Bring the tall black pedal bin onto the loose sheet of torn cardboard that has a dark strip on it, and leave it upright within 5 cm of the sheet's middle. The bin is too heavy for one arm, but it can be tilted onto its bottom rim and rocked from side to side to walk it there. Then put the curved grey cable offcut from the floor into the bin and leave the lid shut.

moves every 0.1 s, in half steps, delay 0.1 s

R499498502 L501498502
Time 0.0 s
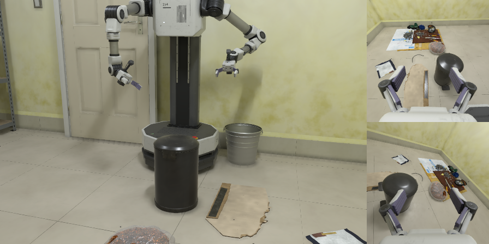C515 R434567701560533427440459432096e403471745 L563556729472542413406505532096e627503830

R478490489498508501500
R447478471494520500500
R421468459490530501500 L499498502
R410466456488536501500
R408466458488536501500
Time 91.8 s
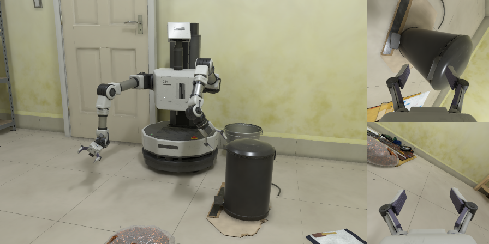C515 R367666685483509402414450510096e384584753 L549637662564576505575436513082e530542715

L513498493507536480500
L515498494507534480500
L525498493506524484500
L540500496
L550500495
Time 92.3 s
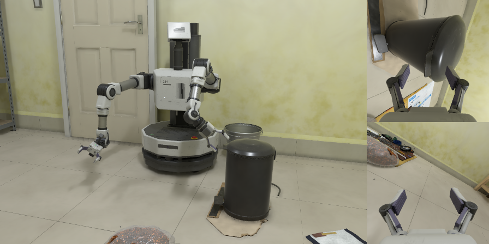C515 R367666685483509402414450510096e384584753 L555637660574567492566426492082e529542715

L553498496
L537498499
L516498500
hold
hold
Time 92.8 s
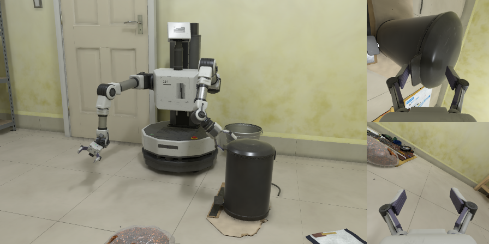C515 R367666685483508402414450510096e384584753 L562638660574567493566426493082e535542714

hold
L504456501499500502500
L508414500499500504500
L516386500500500506500
L524388498502500506494
L532392498502500506500
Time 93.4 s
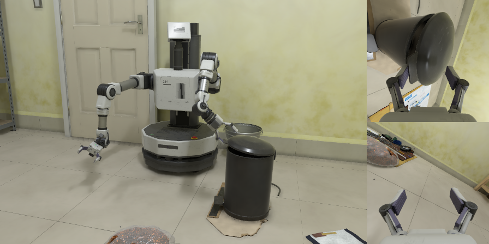C515 R367666685483508402414450510096e384584753 L564622659572569492569428493082e541528720

L541394497502498506490
L551400497500498506500
L559402495499500504492
L569408494499500504500
L577418492501500504493
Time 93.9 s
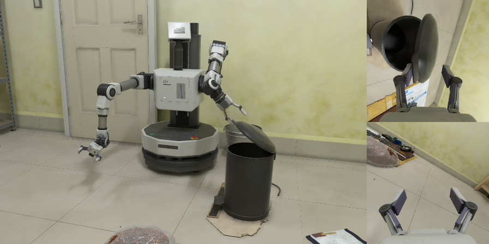C515 R367666685483508402414450510096e384584753 L575597658568573492573432492061e556516729

L587430491502498506500
L593440490501500504493
L601454490499500504500
L605466491499500504500
L611476489501500504500
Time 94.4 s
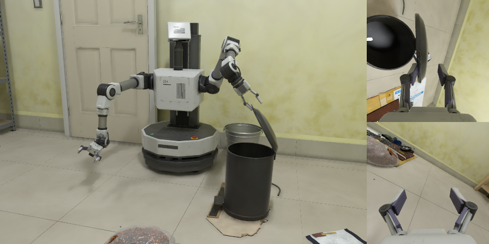C515 R367666685483508402414450510096e384584753 L595582656564577493576436491048e571514734

L611484489501500504500
L613494491
L605502491499500502500
L569504494
L529500499500500500500
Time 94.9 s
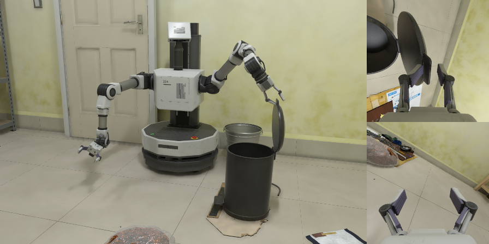C515 R367666685483508402414450510096e384584753 L624579653559580494580440491045e590522735

L502496501
hold
hold
L498498501
hold
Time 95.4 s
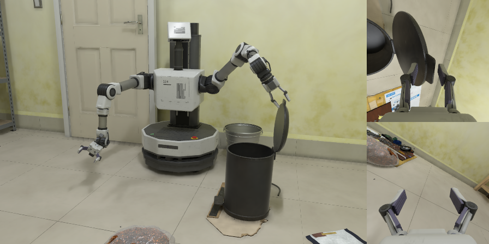C515 R367666685483509402414450510096e384584753 L625579653559580494580440491048e590523734

L496498501
hold
hold
hold
L486454504499500498500
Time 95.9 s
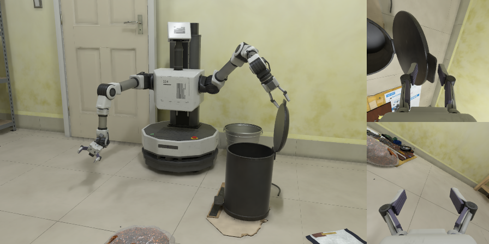C515 R367666685483509402414450510096e384584753 L625579653560580494580440491048e589523734

L470418504
L445426510503500503500
L427476515511502510500
L419530523519504516500
L418560532525504518512
